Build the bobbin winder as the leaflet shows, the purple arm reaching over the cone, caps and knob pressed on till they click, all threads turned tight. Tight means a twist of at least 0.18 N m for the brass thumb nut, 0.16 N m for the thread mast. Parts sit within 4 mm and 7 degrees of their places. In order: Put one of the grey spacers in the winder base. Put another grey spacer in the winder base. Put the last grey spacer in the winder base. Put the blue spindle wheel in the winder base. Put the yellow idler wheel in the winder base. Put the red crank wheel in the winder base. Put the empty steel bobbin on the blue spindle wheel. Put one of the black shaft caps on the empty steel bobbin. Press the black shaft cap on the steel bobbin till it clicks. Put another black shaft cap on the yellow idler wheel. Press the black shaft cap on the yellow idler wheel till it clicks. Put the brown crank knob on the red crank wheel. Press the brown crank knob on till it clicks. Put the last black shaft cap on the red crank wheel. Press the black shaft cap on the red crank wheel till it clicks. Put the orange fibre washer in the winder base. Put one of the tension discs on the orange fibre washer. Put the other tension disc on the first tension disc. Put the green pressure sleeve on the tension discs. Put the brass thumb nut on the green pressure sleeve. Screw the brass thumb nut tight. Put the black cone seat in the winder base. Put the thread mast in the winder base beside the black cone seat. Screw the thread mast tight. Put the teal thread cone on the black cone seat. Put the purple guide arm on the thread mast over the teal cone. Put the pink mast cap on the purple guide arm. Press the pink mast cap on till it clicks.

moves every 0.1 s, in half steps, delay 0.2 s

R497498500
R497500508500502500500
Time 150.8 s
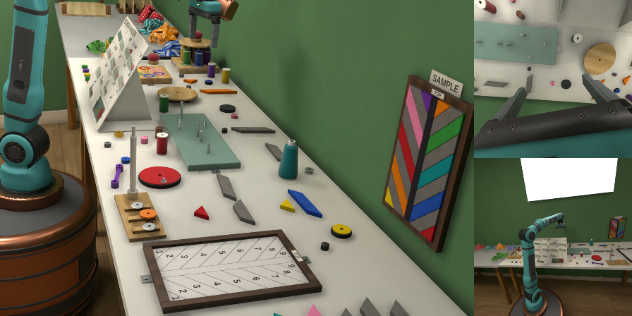C524 R479612706500600500440500580110

R494504518500504500500
R489510539500510500500
R483518564500518500500
R478526590500528500500
R473534612500538500500
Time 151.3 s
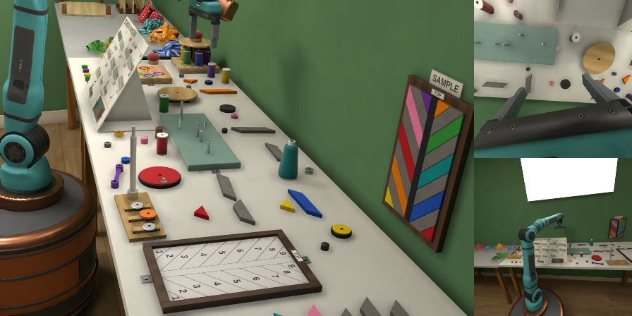C524 R479613708500600500442500581110

R471538623501546498500
R470542627501552498500
R470542627501556498500
R470540625501558498500
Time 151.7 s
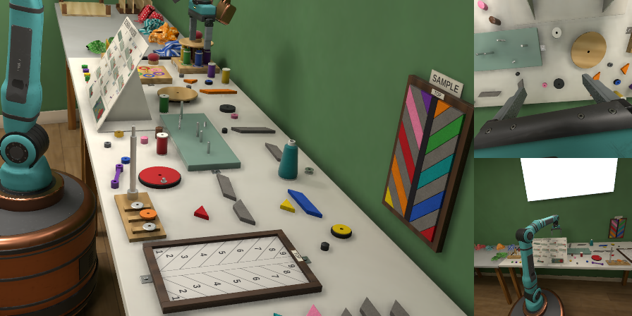C524 R475618724500600500458500591110

R471540623500560500500
R472538621502562500500
R472536620502564500500
R471536617502564500500
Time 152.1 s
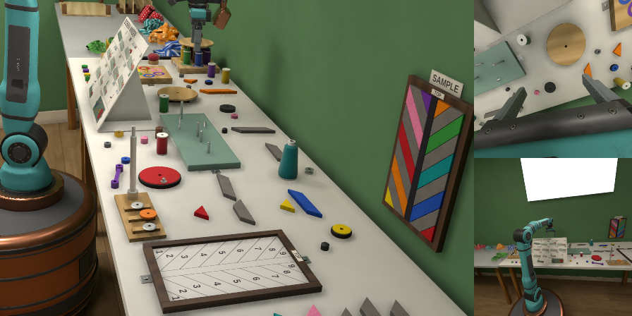C524 R471625744500600499489501599110

R472536618502564500500
R472538618502566500460
R474538618502566500460
R473538617500566500460
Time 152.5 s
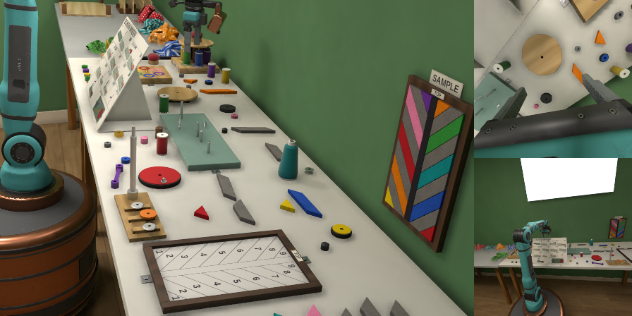C524 R467631764500600500524500597110

R473538618500564500460
R472540620500562500473
R472542620502560499500
R472544621502560499500
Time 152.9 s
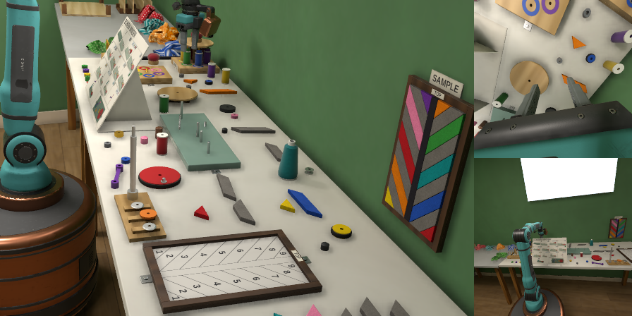C524 R463638783500600500558500582044

R472550622501558499500
R471558622500554500500
R474568616502548501500
R475574604502542501500
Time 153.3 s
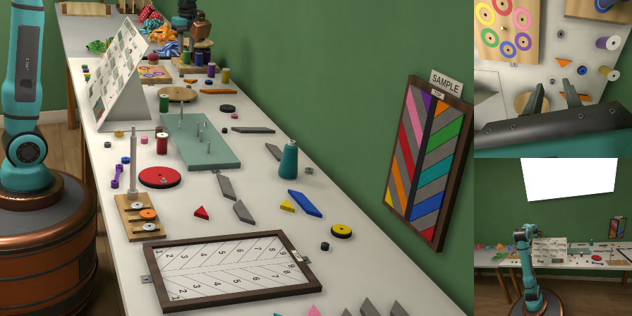C524 R459645802501600500582500558037

R480576582502532501500
R485574559502520501500
R491562535
R493548519
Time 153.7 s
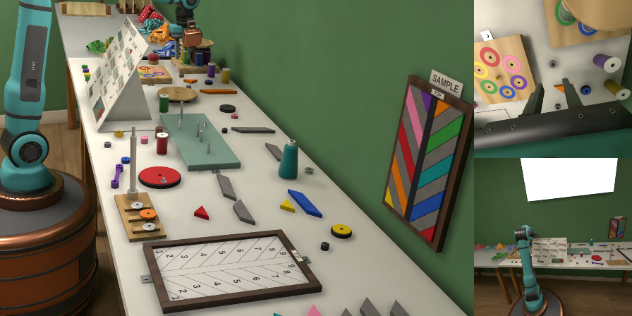C524 R455657820500600499593500536037

R497528508
hold
hold
R499500497
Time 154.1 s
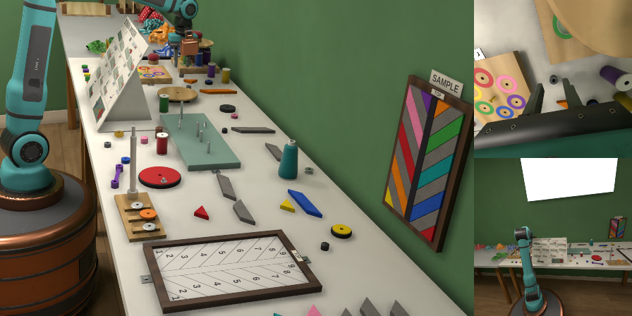C524 R454666825500600500595500532037

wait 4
R498496499
hold
R498494499
hold
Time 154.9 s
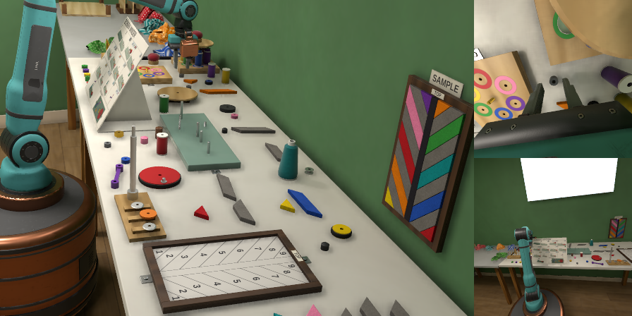C524 R454667825500600500595500532037

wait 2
R499498497
R499502496
R500506494
R501514492499502497500
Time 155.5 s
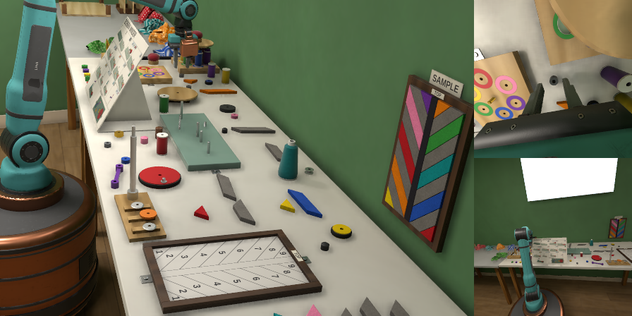C524 R454667825500600500595500532037

R503520492
R503530492
R501534496500500500500
R499534497
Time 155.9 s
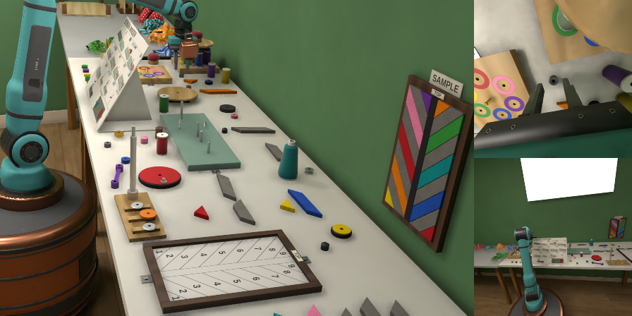C524 R454669824500600500595500531037

R498528499
hold
R498506499
hold
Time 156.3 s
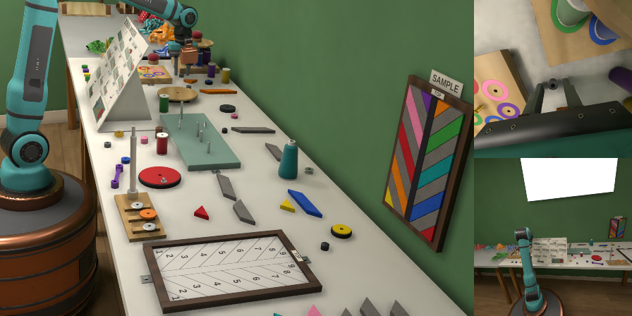C524 R454674824500600500595500531037

R498498499500500500463
hold
hold
hold
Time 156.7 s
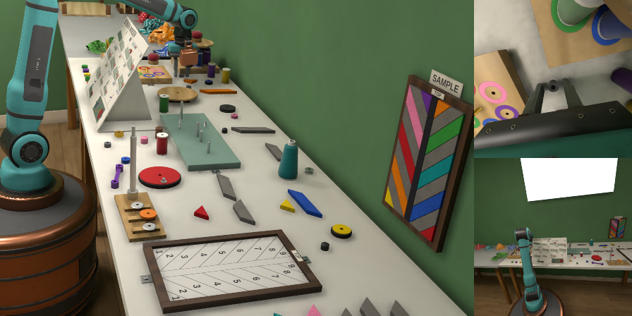C524 R454675824500600500595500531031

R499498497
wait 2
R498486499
R498472499
R498442499
R498414499
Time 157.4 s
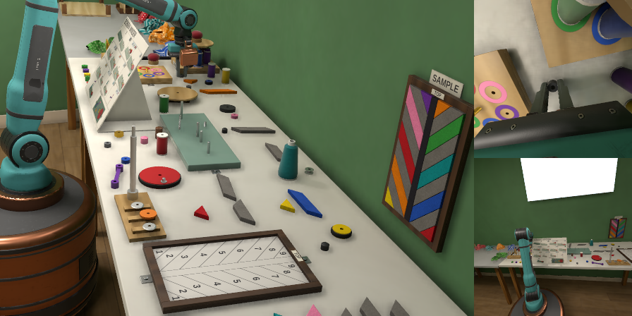C524 R454675823500600500595500531019

R498390499
R498378499
R498392499
R498418499
